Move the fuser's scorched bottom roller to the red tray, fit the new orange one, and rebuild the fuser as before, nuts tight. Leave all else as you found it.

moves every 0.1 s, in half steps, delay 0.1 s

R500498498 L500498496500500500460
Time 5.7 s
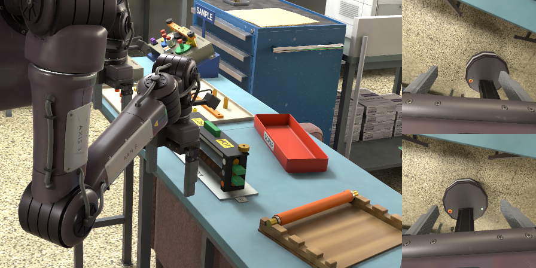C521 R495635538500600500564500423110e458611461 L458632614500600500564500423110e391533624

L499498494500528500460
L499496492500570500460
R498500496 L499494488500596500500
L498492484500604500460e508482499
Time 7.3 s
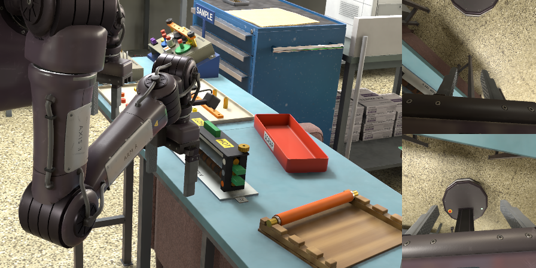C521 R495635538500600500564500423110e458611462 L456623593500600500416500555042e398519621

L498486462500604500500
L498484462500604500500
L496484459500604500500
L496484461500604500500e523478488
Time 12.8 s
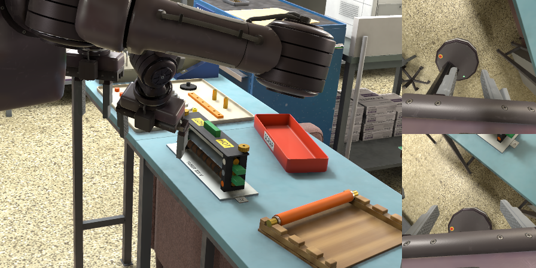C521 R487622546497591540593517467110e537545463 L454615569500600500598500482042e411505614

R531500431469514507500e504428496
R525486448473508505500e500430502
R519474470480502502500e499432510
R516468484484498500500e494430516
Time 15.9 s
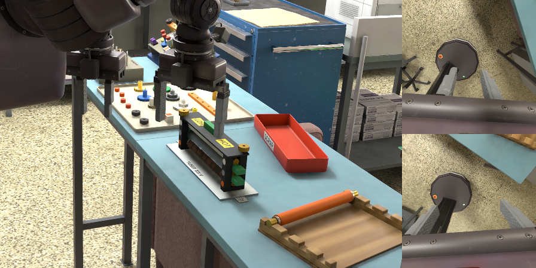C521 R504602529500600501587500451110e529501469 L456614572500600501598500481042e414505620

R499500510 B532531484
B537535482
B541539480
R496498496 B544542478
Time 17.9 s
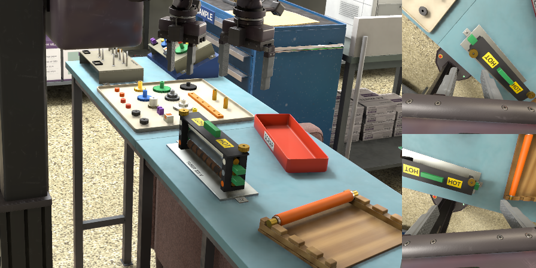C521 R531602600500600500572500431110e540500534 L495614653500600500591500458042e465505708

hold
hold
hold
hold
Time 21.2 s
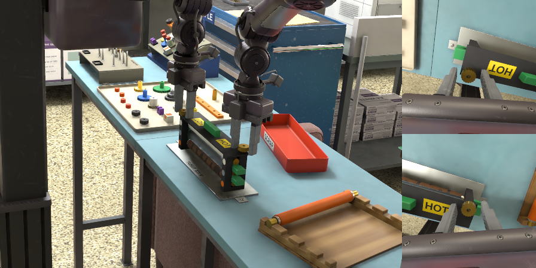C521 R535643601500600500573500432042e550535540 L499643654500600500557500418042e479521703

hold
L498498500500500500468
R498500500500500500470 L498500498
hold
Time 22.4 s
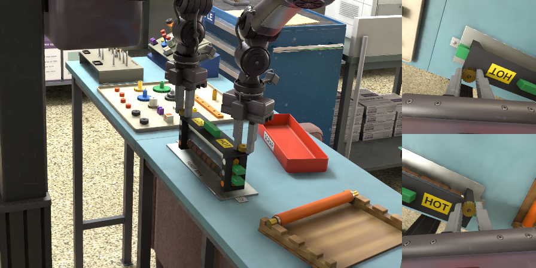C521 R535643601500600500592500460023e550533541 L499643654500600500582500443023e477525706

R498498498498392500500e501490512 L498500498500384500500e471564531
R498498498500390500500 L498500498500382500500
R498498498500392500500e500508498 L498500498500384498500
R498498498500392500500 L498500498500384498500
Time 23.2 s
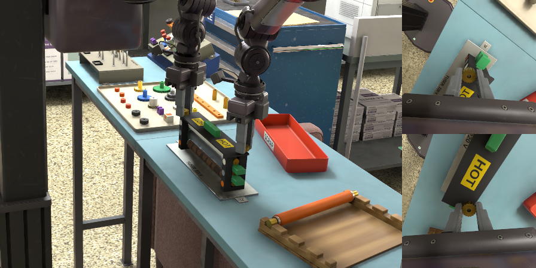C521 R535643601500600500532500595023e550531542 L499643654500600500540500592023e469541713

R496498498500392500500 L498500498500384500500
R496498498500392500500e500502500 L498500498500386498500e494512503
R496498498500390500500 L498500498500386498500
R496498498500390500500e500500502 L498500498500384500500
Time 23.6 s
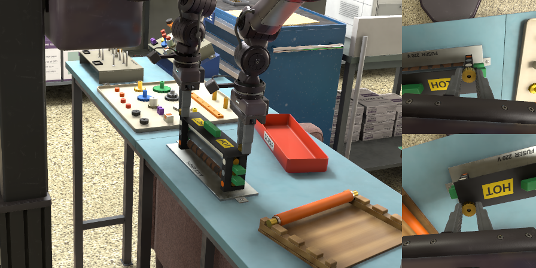C521 R535643601500600500452500588023e550531542 L499643655500600500456500590023e467543714

R496498498500392500500e500504500 L498500498500384500500
R496498498500392500500e500508496 L498500498500384500500
R496498498500390500500 L498500498500384500500
R496498498500390500500e499496506 L498500498500384500500e502500498
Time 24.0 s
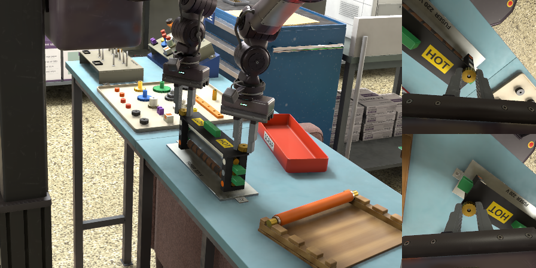C521 R535643601500600500403500524023e550531542 L499643655500600500403500522023e465548714

R496498498500392500500e500504500 L498500498500384500500
R498498498500392500500 L498500498500384500500e502500498
R498498498500390500500e500504500 L498500498500386500500
R498498498500390500500 L498500498500386500500e504500496
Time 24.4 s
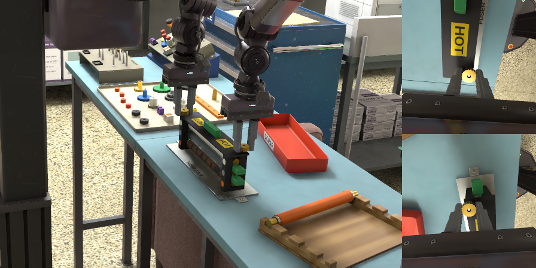C521 R535643601500600500417500445023e550531542 L499643655500600500420500439023e465548714

R498498498500392500500 L498500498500384500500e506492497
R498498498500392500500 L498500498500384500500
R498498498500398500510 L498500498500392500510
R498498498500436500500 L498500498500432500500
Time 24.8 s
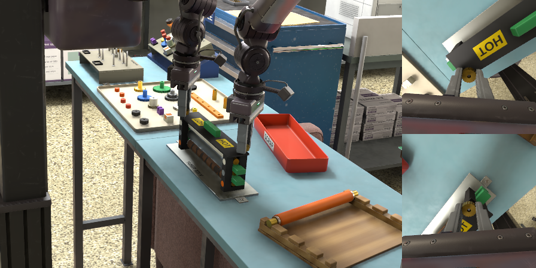C521 R535643601500600500482500402023e550527545 L499643655500600500494500400023e465548714

Le504498496
hold
R498500498500500500500 L498500498500500500500
hold
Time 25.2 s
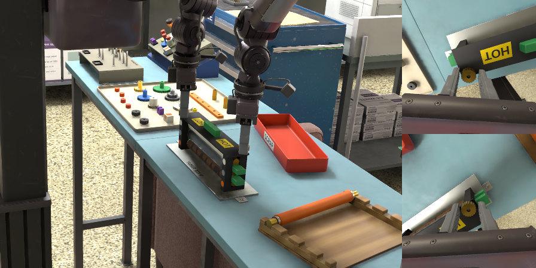C521 R535643601500600500492500400033e550526545 L499643654500600500504500400033e465548714

L498498500
hold
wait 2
R498498498500548500500 L498498500500546500500
R498498500500596500500 L498498500500594500500
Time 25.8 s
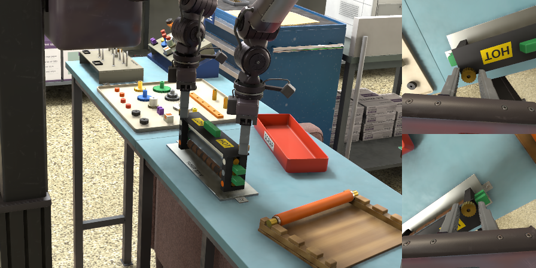C521 R535643601500600500492500400033e550526545 L499643654500600500504500400033e465548714

R498500500500612500500 L498498498500608500500
R498500498500614500500 L498500498500608500500e513480495
R498498498500614500500 L498500498500610500500
R500498500500614500500 L498498500500610500500
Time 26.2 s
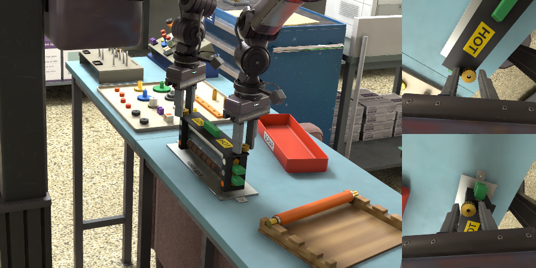C521 R535643601499600500417500445033e550533540 L499643654500600500427500432033e467544713

R500500500498614500500 L498498500500610500500e510478497
R496500500498614500500 L498498500500610500500
R496498500500614498500e499520490 L498498498500610500500
R498498498500614498500 L498500498500608500500
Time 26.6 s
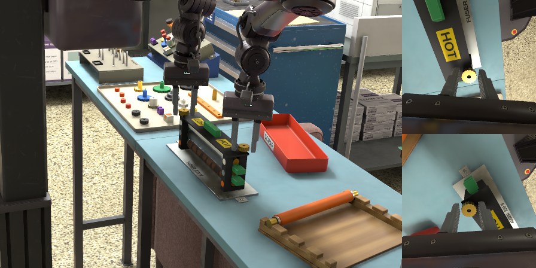C521 R535643601499600499402499517033e550538538 L499643654500600500400500499033e469541713

R498498498500614500500 L498500500500608500500e511480495
R498500500500614500500 L498498500500610500500
R498500500500614498500e498518496 L498498500500610500500e515474493
R498500500500614500500 L498500500500610500500
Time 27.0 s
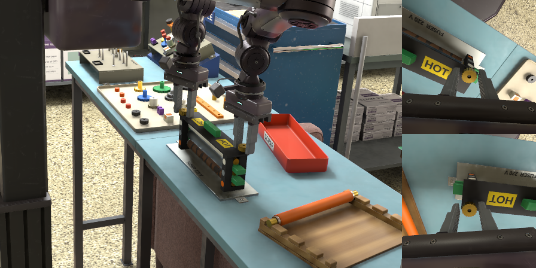C521 R535643601500600500459500591033e549543536 L499643654500600500440499580033e472535711

R498498500500614500500 L498498500500610500500
R498498500500614500500 L498498498498610500500
R498500498500614500500e496514498 L498498500500610500500e502496496
R498500498500616500500e502494504 L496500500500610500500
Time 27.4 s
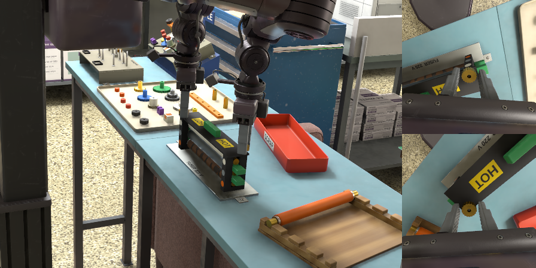C521 R535643601500600500543500590033e548548534 L499643654500600500519500598033e474532710

R498498500500614500500 L498500500500608500500e500504500
R498498502500614500500e500506502 L498498500500610500500
R496500500500614500500e501496506 L498498500500610500500e498502504
R498498500500614500500 L498498498500610500500e500506500
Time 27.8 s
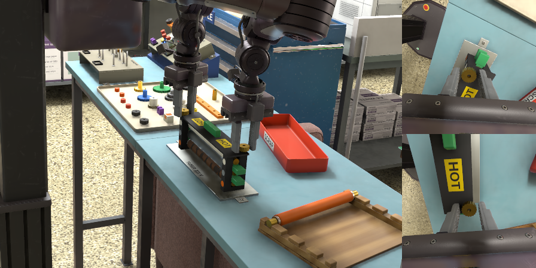C521 R535643601500600500597500525033e549547534 L499643654500600500586500552033e474531710

R498498500500614500500e500504502 L498500500500610500500
R498500498500614500500e501496506 L498500500500608500500e502500500
R498498500500614500500 L498498500500610500500
R496498500500606500467e498510500 L496500500500602502467
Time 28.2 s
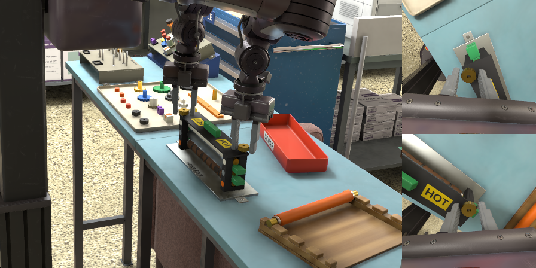C521 R535643601500600500582500442033e548547534 L499643654500600500596500472033e474531709

R498498498500566500500 L498498500500564500500e504492496
R498500498500524500500
hold
hold
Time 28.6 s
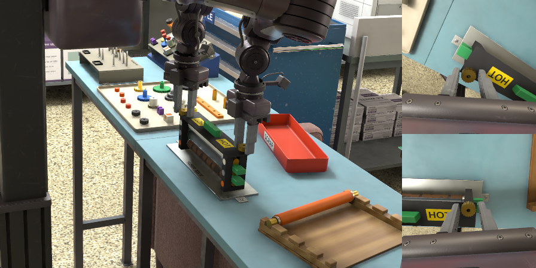C521 R535643601500600500552500414026e548548534 L499643654500600500578500437025e474530709

L498500498500500500500
hold
hold
R498498498500452500500 L498500498500452500500
R498498498500404500500 L498500498500404500500
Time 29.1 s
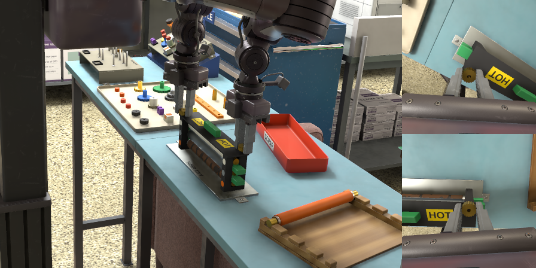C521 R535643601500600500564500423023e548548534 L499643654500600500586500449023e474531709

R498498500500388500500 L498500498500386500500
R498498500500388500500e507476515 L498500498500386500500
R498498500500388500500 L498500498500386500500e491522509
R498498500500388500500 L498500498500386500500
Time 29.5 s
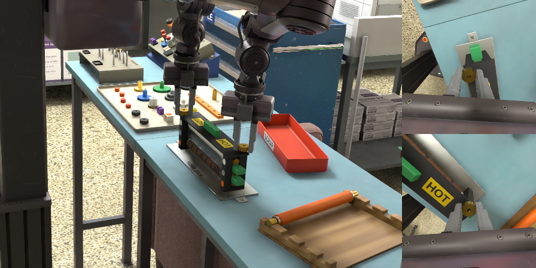C521 R535643601500600500600500497023e549543536 L499643654500600500595500532023e471536712

R498498500500388500500 L498500498500386500500
R498498500500386500500 L498500498500386500500
R496498500500386500500e503478514 L498500498500386500500e494518503
R496498500500388500500 L498500498500388500500
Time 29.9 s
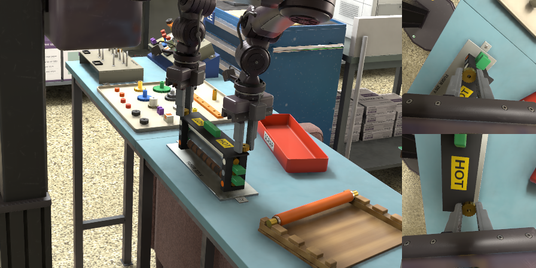C521 R535643601500600500567500574023e550539538 L499643654500600500537500593023e469541713

R496498500500388500500 L498500498500388500500
R496498498500388500500e502476516 L498500498500386500500
R496498498500386500500 L498500498500386500500
R496498498500386500500 L498500498502386500500e498516500
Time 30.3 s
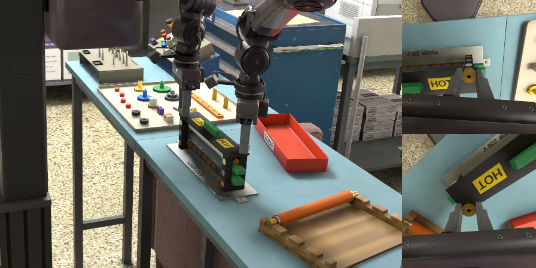C521 R535643601500600500488500599023e550534540 L499643655500600500453500588023e466546714

R496498498500388500500 L498500498502386500500
R496498498500388500500e501490508 L498500498500386500500e504496498
R496498498500388500500 L498500498500386500500
R496498498500386500500e500506498 L498500498500386500500
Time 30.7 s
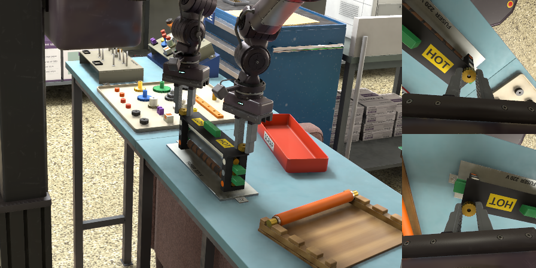C521 R535643601500600500424500565023e550531542 L499643655500600500405500532023e466546714

R496498498500386500500 L498500498500386500500e504496498
R496498498500388500500e500500502 L498500498500386500500
R496498498500388500500e500502500 L498500498500386500500e500506498
R498498498500388500500 L498500498500386500500e505500494
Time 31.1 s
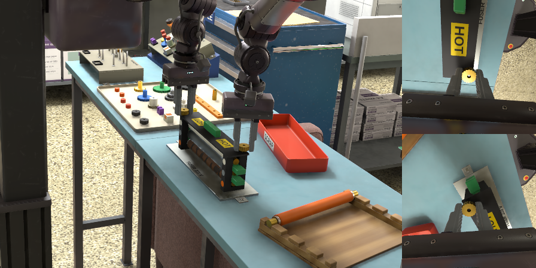C521 R535643601500600500403500474023e550531542 L499643655500600500420500440023e466547714

R498498496500386500500e500500502 L498500498500386500500e507494495
R498498498500388500500 L498500498500388500500
R498498498500388500500 L498500498500388500500
R498498498500394500510 L498500498500394500510e496514500
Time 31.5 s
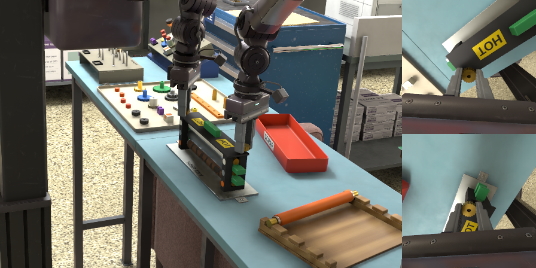C521 R535643601500600500456500410023e550529544 L499643655500600500494500400023e465548714

R498498498500434500500 L498500498500434500500
L498500498500478500500
L498500498500496500500
R498498498500500500500
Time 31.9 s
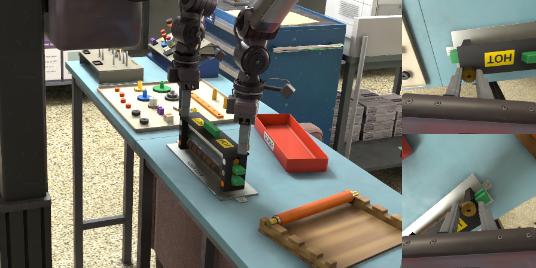C521 R535643601500600500484500401033e550527545 L499643654500600500523500403033e465549714

hold
L498498500
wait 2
R498498500500548500500 L498498500500548500500
R498498498500596500500 L498498500500596500500
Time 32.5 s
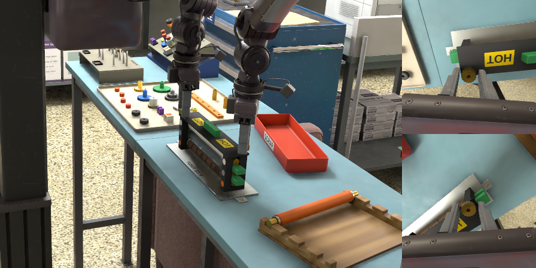C521 R535642601500600500470500405033e550528544 L499643655500600500509500400033e465549714

R498500498500610500500 L498500498500612500500e513484493
R500500498500612500500 L498500498500614500500
R498500500500614500500 L498498498500614500500
R498500500500614500500 L498498498500614500500e513480495
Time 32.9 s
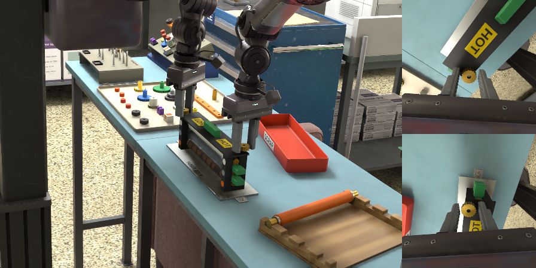C521 R535643601500600500408500460033e550534540 L499643654500600500430500428033e467545714

R498498500500612500500 L498498500500614500500
R498498498500612498500e499518492 L498498500500612500500
R498500498500612498500 L496500500500612500500
R496500500500612500500 L498500500500612498500e511476495
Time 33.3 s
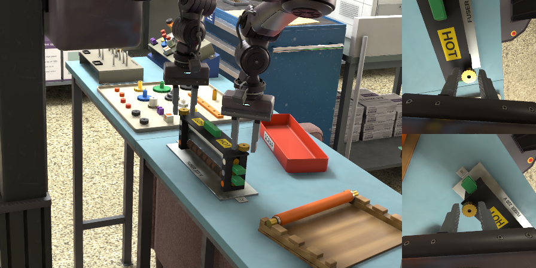C521 R535643601500600500410500543033e550539537 L499643654500600500400500506033e469541713

R498498500500614500500 L498500500500614500500
R498498500500612500500 L500498500500614500500
R498500498500612500500 L498498498500612500500e513480493
R498500500500612500500e498516498 L498498498500614500500
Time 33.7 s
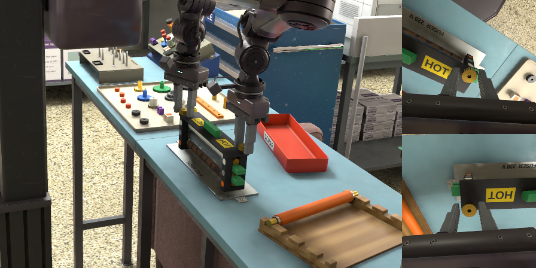C521 R535643601500600500474500596033e549544535 L499643654500600500440500580033e471536711

R498498500500612500500 L498498500500614500500
R498498500500614500500 L496498500500614500500e513474489
R496500498500612500500 L496500498500612500500e507488495
R498500500500612500500e502498504 L498500500500612500500
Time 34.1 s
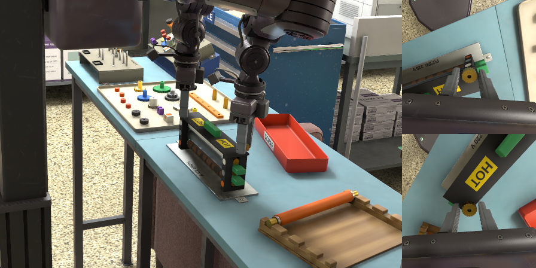C521 R535643601500600500556500583033e548547534 L499643654500600501522499598033e474531710

R498498500500612500500 L498500500500614500500e500498500
R498496502500612500500e500502504 L500496500500614500500e496506504
R496500500500614500500e501496506 L498498500500614500500
R498498500500614500500 L496500500500614500500e500504500
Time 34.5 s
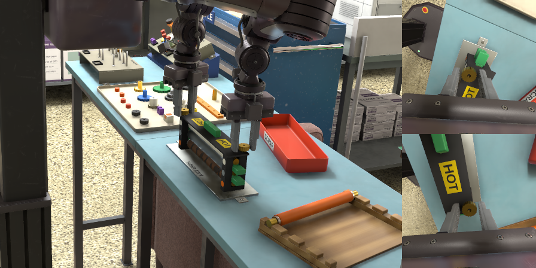C521 R535643601500600500599500512033e549546534 L499643654500600500589500547033e474531709

R498498498500612500500e500502502 L498500500500612500500
R498500498500612500500e502498504 L498498500500612502500e500506504
R498498500500612500500 L498498500500614502500
R498500500500606500467e498512500 L498500500500606500467
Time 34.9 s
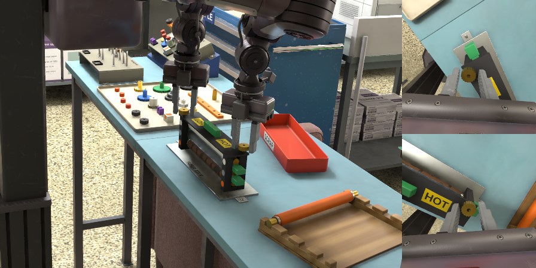C521 R535643601500600500574500433033e548547534 L499643654499600500593501463033e474531710

R498500498500566500500 L498500500500566500500
hold
R498498500500502500500 L496498500500502500500
R498498498
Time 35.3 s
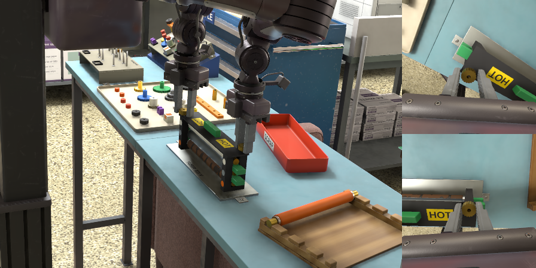C521 R535643601500600500552500414023e548548534 L499643655500600500578500438024e475529709

L498498498
hold
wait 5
R498498498500452500500 L498498498500452500500
R498498496500404500500 L498498498500404498500
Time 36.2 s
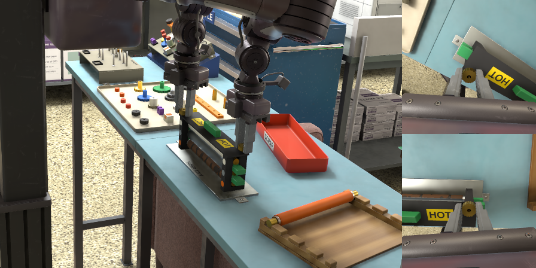C521 R535643601500600500564500423023e548548534 L499643655500600500587501450023e474530709

R498498498500388500500e505480511 L498498498500388498500
R498498498500388500500 L498498498500388500500
R498498498500388500500 L498498498500388500500
R498498498500386500500e505476511 L498498498500386498500
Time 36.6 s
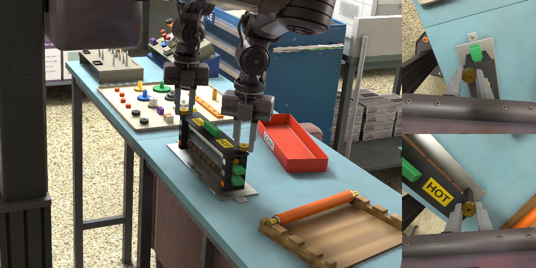C521 R535643601500600500600500497023e549544535 L499643655500600500595500532023e471536712

R498498498500386500500 L498498498500386498500
R498498498500388500500 L498498498500386500500
R498498498500388500500 L498498498500386500500
R498498498500388500500e503476514 L498498498500388500500e494516501
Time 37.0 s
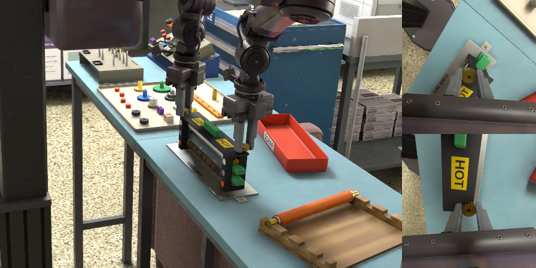C521 R535643601500600500567500574023e550539537 L499643655500600500536500593023e468542713

R498498498500388500500 L498498498500388500500
R498498496500386500500 L498498498502386500500
R498498496500388500500e501476514 L498498498502386500500e500512498
R498498496500388500500 L498498498500388500500
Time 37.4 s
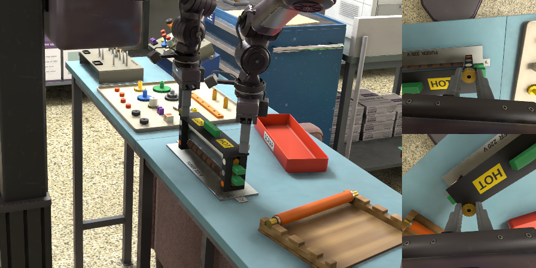C521 R535643601500600500499500600023e550535539 L499643655500600500463500593023e467545714

R498498496500388500500 L498498498500388500500
R498498496500388500500e499490506 L498498498502386500500e502500500
R498498496500386500500 L498498498502386500500
R498498496500386500500e500498502 L498498498502388500500e500506500
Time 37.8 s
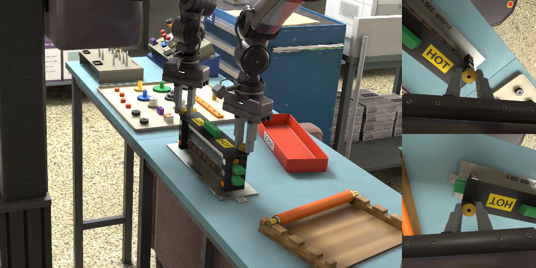C521 R535642601500600500417500556023e550530542 L499643654500600500402500522023e466547714

R498498496500388500500e500504498 L498498498500388500500e504494498
R498498496500388500500 L498498498500386500500
R498498496500386500500e500500502 L498498498500386500500e498508498
R498498496500388500500 L498498498500386500500e504494498
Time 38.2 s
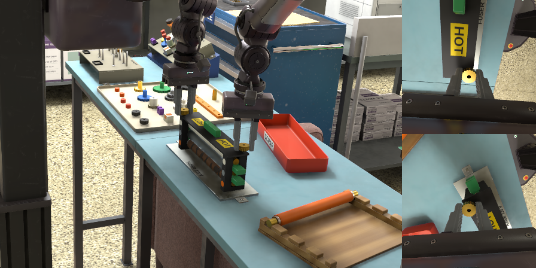C521 R535642601500600500404500474023e550530542 L499642654500600500420500440023e466547714

R498498496500388500500e500504498 L498498498502388500500e506490501
R498498496500386500500 L498498498500388500500
R498498496500388500500 L498498498500386500500
R498498496500396500510 L498498498500394500510e496512500
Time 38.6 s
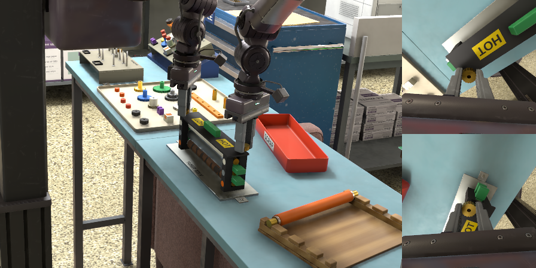C521 R535642601500600500457500410023e550529543 L499642655500600500493500400023e465548714

R498498496500434500500 L498498498500434500500
hold
hold
hold
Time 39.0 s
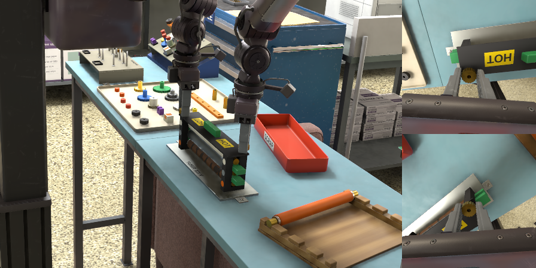C521 R535642601500600500485500401033e550527544 L499642654500600500522500402033e465549714

hold
R498498500
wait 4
R498500500
hold
hold
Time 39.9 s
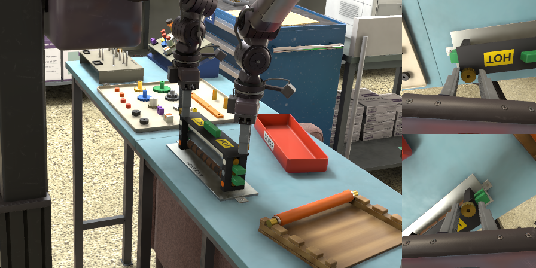C521 R535642601500600500484500401033e550527544 L499642654500600500522500402033e465549714

hold
R498498500500546500500 L498498500500546500500
R498498500500594500500 L498498500500594500500
R498498498500612500500 L498500498500612500500
R498500498500614500500 L498500498500614500500e513480495
